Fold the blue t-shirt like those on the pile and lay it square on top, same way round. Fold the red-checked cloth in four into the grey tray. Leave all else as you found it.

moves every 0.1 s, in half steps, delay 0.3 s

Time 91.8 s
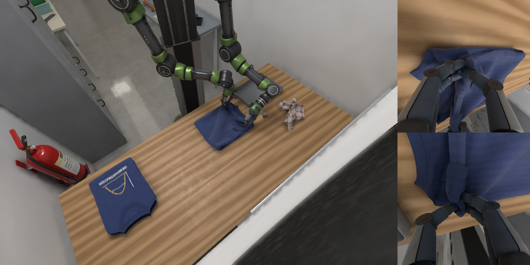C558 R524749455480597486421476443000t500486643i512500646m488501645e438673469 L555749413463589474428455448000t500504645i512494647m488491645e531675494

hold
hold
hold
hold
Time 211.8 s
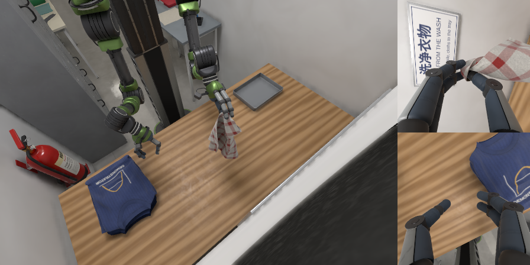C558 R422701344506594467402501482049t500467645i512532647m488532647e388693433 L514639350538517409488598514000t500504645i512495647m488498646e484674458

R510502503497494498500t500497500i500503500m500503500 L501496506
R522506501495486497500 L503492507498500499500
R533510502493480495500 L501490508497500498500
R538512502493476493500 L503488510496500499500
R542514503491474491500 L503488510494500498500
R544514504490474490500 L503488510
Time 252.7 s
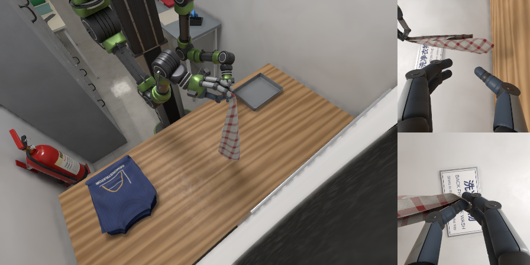C558 R513615353588491453492400504000t500500643i512505648m488502648e428674412 L522692420496500400504600500040t500529645i512471646m488471646e459694530

R511492523498514499500 L491508496498486479500i500493502
R513492524498514499500 L491508496499486477500m500496501
R513492524498514499500 L492510494499484477500
R513490527498514499500 L490510493499484474500
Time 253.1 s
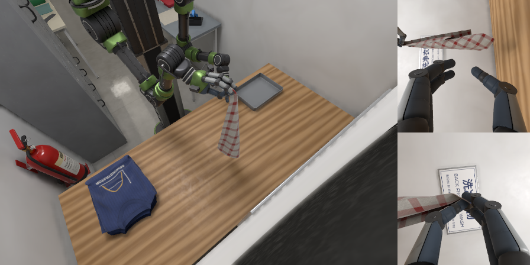C558 R515614356585490448492401506000t500500643i512505648m488503648e430674415 L521694420503500400515599500033t500525645i512475646m488475646e457693535

R513490527498516499500 L490510493499482474500
R513490527498516499500 L490510493500482473500
R515490528498518499500 L491508491498482472500
R515490528500518497500 L490510490498482472500
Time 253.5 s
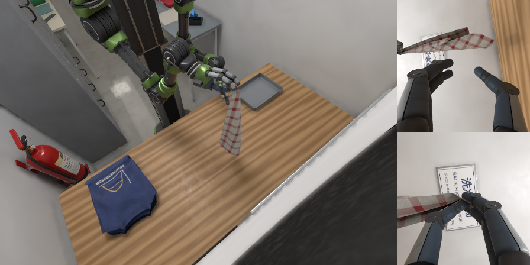C558 R517612360580489441492401507000t500500643i512505648m488502648e433674419 L520696418512498401528596502039t500528645i512473647m488472646e456691541

R515490530500518497500 L490510490498482472500
R513490529498518499500 L490508490498482472500
R513490529498518499500 L491508489499482470500
R515490530498518499500 L491508489498480469500
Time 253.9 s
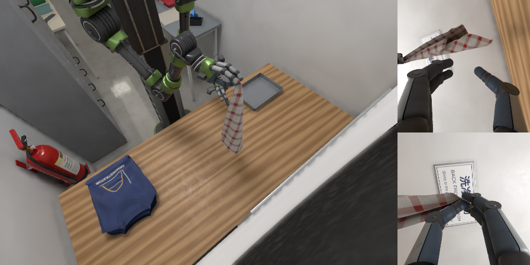C558 R520611364574488434492401509000t500500643i512505648m488502648e437673424 L519698417522495402542590505039t500529645i512473647m488472646e458690546

R515490530498518499500 L491506489498480469500
R515490530498518499500 L491506489498480469500
R515490528498518499500 L491504489498480469500
R515490528498518499500 L492504487496482468500
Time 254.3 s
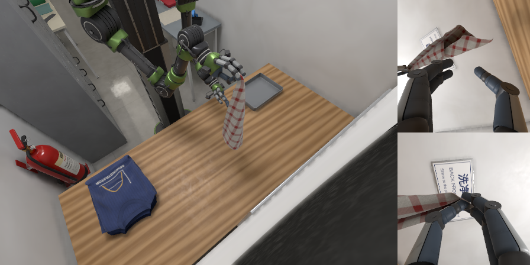C558 R523610368567487427492401510000t500500643i512505648m488502648e441672429 L518699415530491405556582510039t500529645i512473647m488472646e463690548

R513488529500518497500 L492502487494484467500
R513490529500518497500 L493502485493488465500
R513490529497518498500 L495504487493490465500
R513490527497516498500 L496504485491492464500
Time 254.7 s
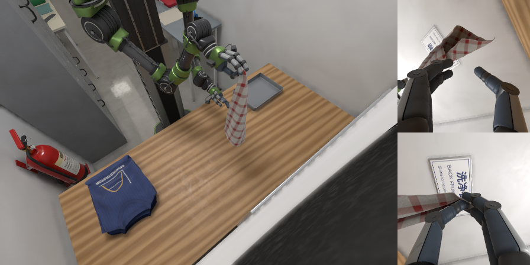C558 R525608373559486420493401512000t500500643i512505648m488502648e445670433 L517700413538483409568572515039t500529645i512473647m488472646e469691547

R513488527498516499500 L496504485491494464500
R513490524498516499500 L497504483492494467500
R511492525498516499500 L498504482492494467500
R510492524498516499500 L500504480492494467500
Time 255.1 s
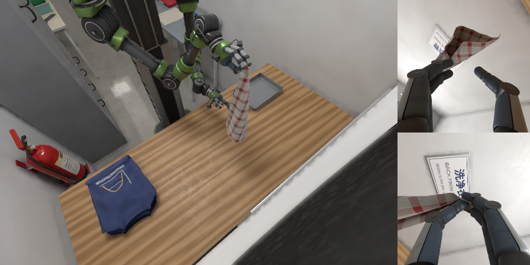C558 R528607377551485415493401513000t500500643i512505648m488502648e449668438 L517701411539472412580558517039t500529645i512473647m488472646e471693542

R510492524500514497500 L500504480492494467500
R509492521498514499500 L501504481493494468500
R509490521498512499500 L501504481492494470500
R509490519498512499500 L501502481492494470500
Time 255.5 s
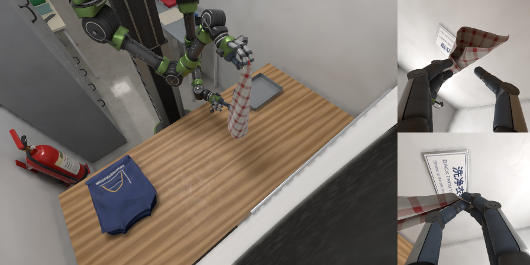C558 R530606381543484411494401515000t500500642i512505648m488502648e452665442 L517702408535461415589542518039t500529645i512473647m488472646e472694536

R507492517498510499500 L501502481494496471500
R506494516498510499500 L500502483494496474500
R505494513498508499500 L502500484494496474500
R502496511501506498500 L502500484493494475500
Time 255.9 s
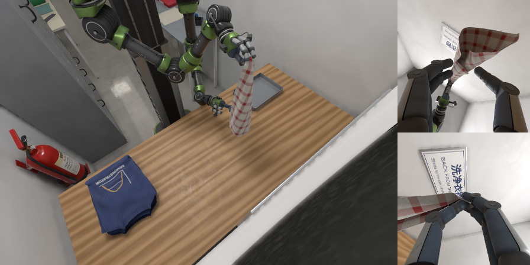C558 R532605384537483408494401516000t500500642i512505648m488502648e455663445 L518702405531451418594527519039t500529645i512473647m488472646e473695528

L503500482495494477500
L502500484494496478500
L503500485495496479500
L502500487494496481500
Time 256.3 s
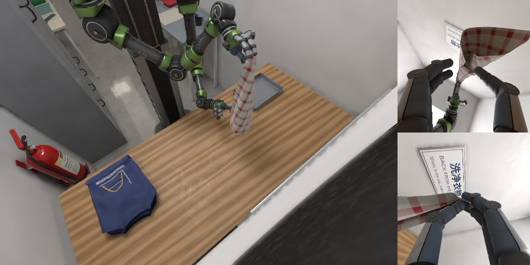C558 R534604386533483407495401516000t500500642i512505648m488502648e457661447 L519702402525445421597514521039t500529645i512473647m488472646e474696521

L501500488497498483500
L499500492498498489500
hold
L497498500500500497500
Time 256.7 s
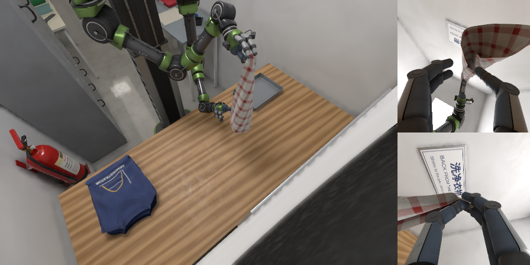C558 R534604386532483407495401516000t500500642i512505648m488502648e457660447 L519702400521440423597504523039t500529645i512473647m488472646e475696514

hold
hold
hold
hold
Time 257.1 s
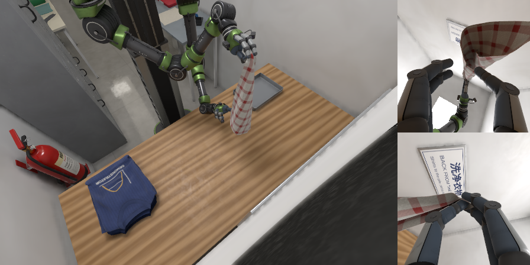C558 R534604386532483407495401516000t500500642i512505648m488502648e457660447 L519703399518438423597500524039t500529645i512473647m488472646e476695511

R496498499
hold
R494498498
hold
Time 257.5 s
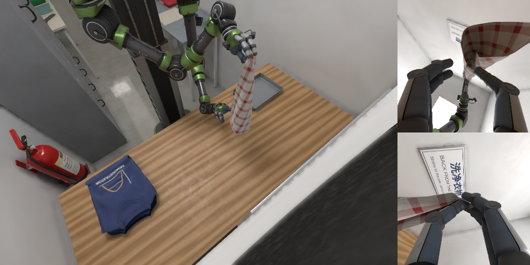C558 R534604386532483407495401516000t500500642i512505648m488502648e457660447 L519703399518438423597500523039t500529645i512473647m488472646e476695511

R496498499
hold
hold
hold
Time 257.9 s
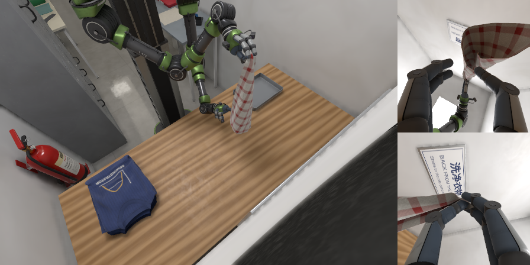C558 R533604386532483407495401516000t500500642i512505648m488502648e457660447 L519703399518438423597500523039t500529645i512473647m488472646e476695511

hold
hold
hold
L502494494498502499500
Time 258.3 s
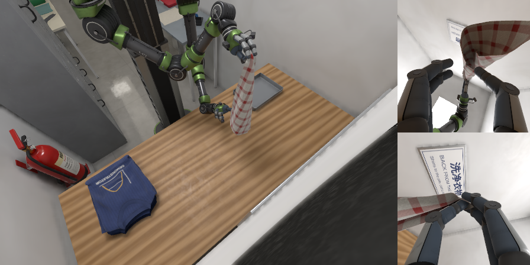C558 R533604386532483407495401516000t500500642i512505648m488502648e457660447 L519703399518438423597500523039t500529645i512473647m488472646e476695511

L507490490496504499500
L512484484493506500500
L514480480491508499500
L515476479490508497500
L515474479490508497500
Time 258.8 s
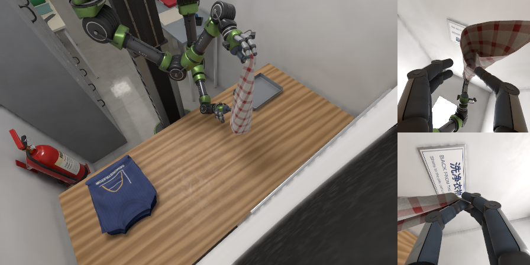C558 R533604386532483407495401516000t500500642i512505648m488502648e457660447 L520702398517438424597500523039t500529645i512473647m488472646e476695510

L511472478491508499500
L509472477
L505470476
L500468473
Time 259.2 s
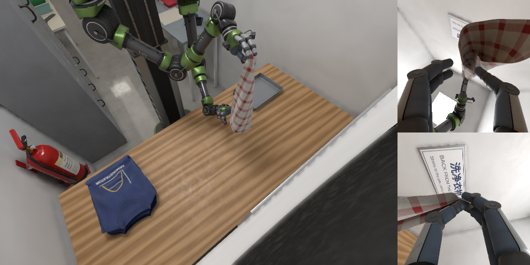C558 R534604386532483407495401516000t500500642i512505648m488502648e457660447 L523699395514433427598500518039t500529645i512473647m488472646e477695506

L494470474
L490472473
L487474476
L488478479
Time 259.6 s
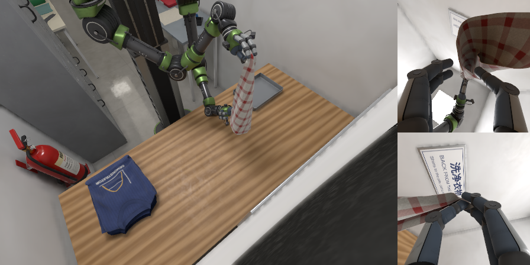C558 R534604386532483407495401516000t500500642i512505648m488502648e457660447 L524694391512432428599500516039t500529645i512473647m488472646e478694503

L489484487
hold
hold
L497498500
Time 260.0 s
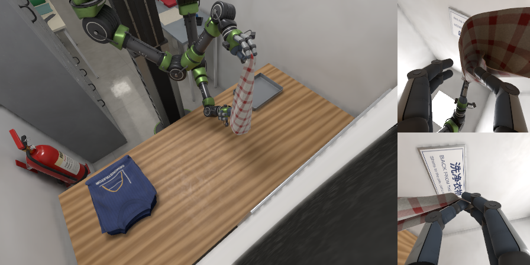C558 R533604386532483407495401516000t500500642i512505648m488502648e457660447 L523690386512432428599500516039t500529645i512473647m488472646e478694501

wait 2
Lt500495500i500505500m500505500
hold
Lt500495500i500505500m500505500
Lt500495500i500505500m500505500
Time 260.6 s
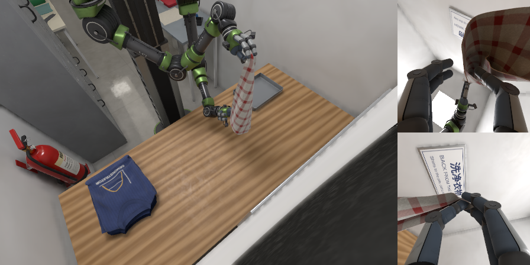C558 R533604386532483407495401516000t500500642i512505648m488502648e457660447 L522689386512432428599500516039t500528645i512473647m488473646e478694501

Lt500495500i500505500m500505500
Lt500495500i500505500m500505500
Lt500495500i500505500m500505500
Lt500495500i500505500m500505500
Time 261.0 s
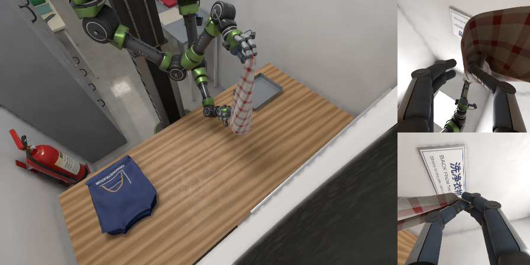C558 R533604386532483407495401516000t500500642i512505648m488502648e457660447 L522689386512432428599500516026t500522645i512479647m488479646e478694501

Lt500495500i500505500m500505500
Lt500495500i500505500m500505500
Lt500495500i500505500m500505500
Lt500495500i500505500m500505500
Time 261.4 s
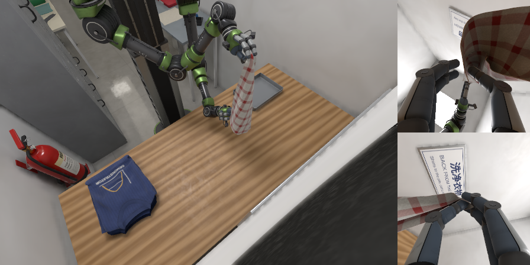C558 R533604386532483407495401516000t500500642i512505648m488502648e457660447 L522689386512432428599500516014t500516645i512485647m488485647e478694501

Lt500495500i500505500m500505500
Lt500495500i500506500m500505500
Lt500495500i500506500m500505500
Lt500494499i500507499m500506499
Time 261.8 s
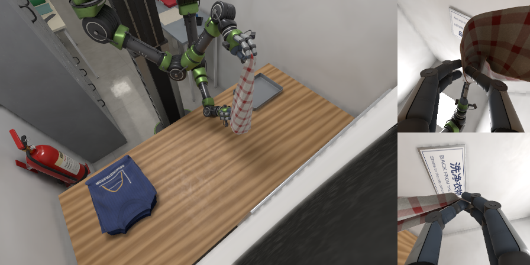C558 R533604386532483407495401516000t500500642i512505648m488502648e457660447 L522689386512432428599500516002t500510645i512490647m488490647e478694501

Lt500498499i500508499m500507499
Lt500496498i500504498m500506498
Lt500485493i500513494m500512495
Lt500473486i500520489m500519490
Lt500466478i500527484m500526485
Lt500467479m500525485
hold
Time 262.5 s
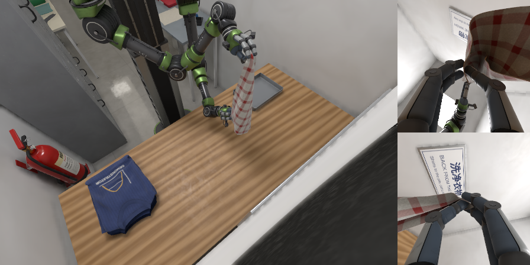C558 R533604386532483407495401516000t500500642i512505648m488502648e457660447 L522689386512432428599500516000t500509647i512493648m488493648e478694501

Lt500473482
hold
hold
hold
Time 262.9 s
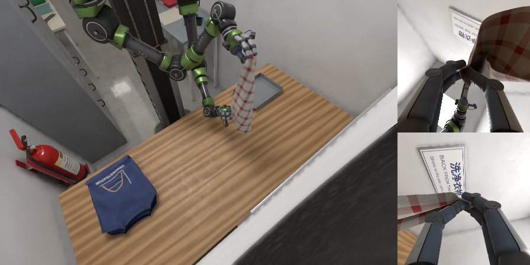C558 R533604386532483407495401516000t500500642i512505648m488502648e457660447 L522689386512432428599500516000t500504644i512496647m488495647e478694501

hold
hold
hold
hold
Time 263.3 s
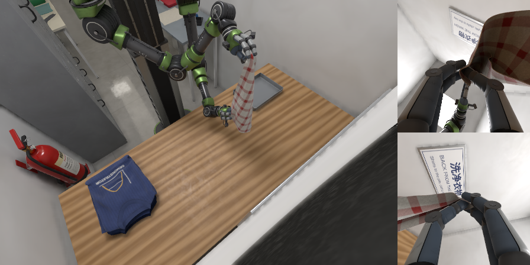C558 R533604386532483407495401516000t500500642i512505648m488502648e457660447 L522689386512432428599500516000t500504644i512496647m488495647e478694501

hold
hold
hold
hold
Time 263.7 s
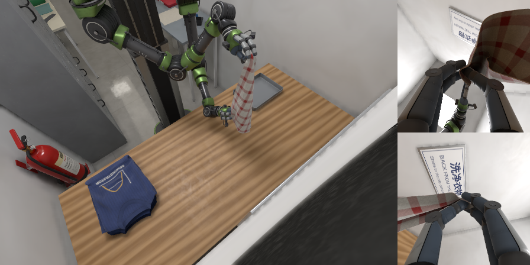C558 R533604386532483407495401516000t500500642i512505648m488502648e457660447 L522689386512432428599500516000t500504644i512496647m488495647e478694501

hold
hold
hold
hold
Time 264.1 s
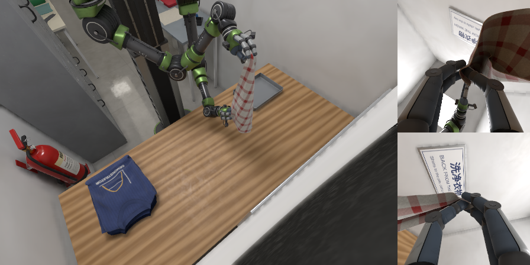C558 R533604386532483407495401516000t500500642i512505648m488502648e457660447 L522689386512432428599500516000t500504644i512496647m488495647e478694501

hold
R492500497500498500500 L497498500501500506500
R490502493500494500500 L496496502503502510500
R487502488500492500500 L496496502503502512500
R485504487500490500500 L496494502504504515500
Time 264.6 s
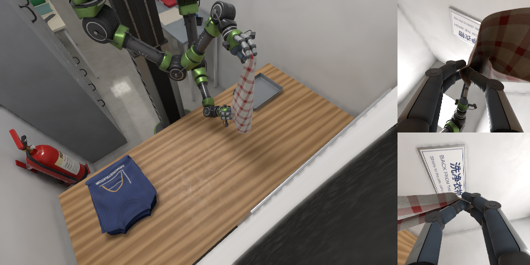C558 R533604386532483407495401516000t500500642i512505648m488502648e457660447 L522689386512432428599500516000t500504644i512496647m488495647e478694501

R483504486500488500500 L496494502504504518500
R484506484500488500500 L496494502506504519500
R483506483500486500500 L496494502508504520500
R483508483500486500500 L498492503506504522500i500524486
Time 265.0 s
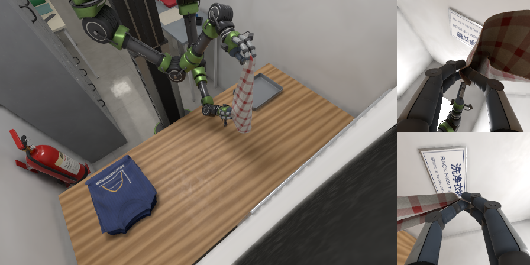C558 R532605384536483408494401516000t500500642i512505648m488502648e456662445 L523689386515434427599506515000t500504644i512496647m488495647e478694503

R481508482500486500500 L497494505508504523500
R478510482500486500500 L497492505507504525500
R477512481500484500500 L498492506507504525500
R478512479500484500500 L499492504509504526500
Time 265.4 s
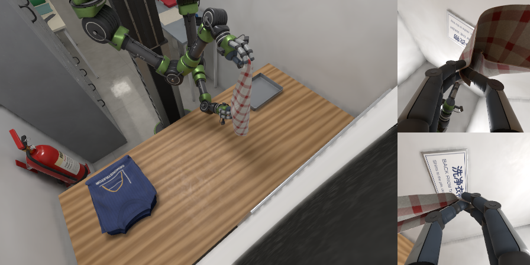C558 R530606381543484411493401515000t500500642i512504648m488502648e453665443 L523688386521439424598517513000t500504644i512496647m488495647e476695507

R476514478502482501500 L499492504509506526500
R475514477502482501500 L499492504507506527500
R474518479502482501500 L499490504507506527500
R472518477500482500500 L501490506509506529500m500523487
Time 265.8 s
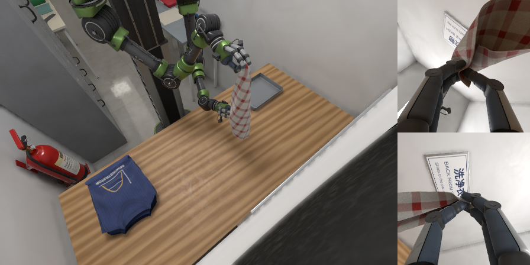C558 R528608378550484415492401514000t500500642i512504648m488502648e448669440 L523687387528445421595530512000t500504644i512496647m488495647e475695512

R472520477501480498500 L503490507511506530500
R472520477500480500500 L503490507511506530500i500524486
R470522476500480500500 L503490507510506531500
R469522475500480500500 L503490507510506531500
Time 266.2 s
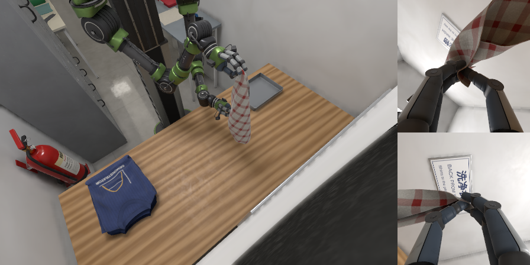C558 R524611374559485420492401513000t500500642i512504648m488502648e443673436 L524687387533454417589544511000t500503643i512496647m488496646e474696516

R469524475502478501500 L504488505508506533500
R467524477502478501500 L504490505508506533500
R466528476502476501500 L505490506506510536500
R463530473502472501500 L505490506501514540500
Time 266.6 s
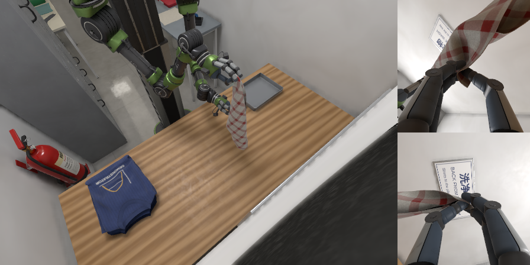C558 R520615370567485427490401511000t500500642i512504648m488502648e436677432 L525685388537465414580559511000t500502643i512496647m488496647e474696519

R461534472502470501500 L510488507498516540500t500475484
R459534471500468503500 L510486507497516542500
R459538471500468503500 L513486507497516542500
R458540470500468503500 L513486507496516544500
